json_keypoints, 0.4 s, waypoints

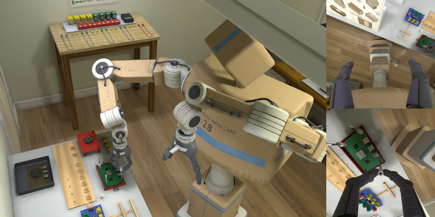R 249 -370 930, 0 0 -100, -52 86 0, 7, tips 0 -12 145, 0 12 146. L 284 -21 1233, 0 0 -100, 0 -100 0, 126, tips 0 75 146, 0 -74 147. Base. Camera 915 409 2095, -60 -50 -62, -67 74 5
{"right": {"points": [250.0, -369.9, 1049.6, 256.4, -381.3, 929.5, 242.5, -358.4, 929.6], "thumb": [0.0, -11.9, 145.2], "index": [0.0, 11.5, 145.9]}, "left": {"points": [284.4, -20.9, 1352.8, 284.1, -93.7, 1232.6, 284.1, 52.4, 1233.0], "thumb": [0.0, 74.6, 146.0], "index": [0.0, -74.0, 146.6]}, "base": [0.0, 0.0, 0.000]}

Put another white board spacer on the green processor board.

{"right": {"points": [250.2, -370.4, 1040.0, 255.0, -378.8, 919.9, 244.6, -361.7, 920.0], "thumb": [0.0, -2.4, 141.2], "index": [0.0, -2.5, 139.6]}, "left": {"points": [284.2, -21.0, 1352.8, 284.0, -93.8, 1232.6, 284.1, 52.3, 1232.9]}, "base": [0.2, 0.2, 0.000]}
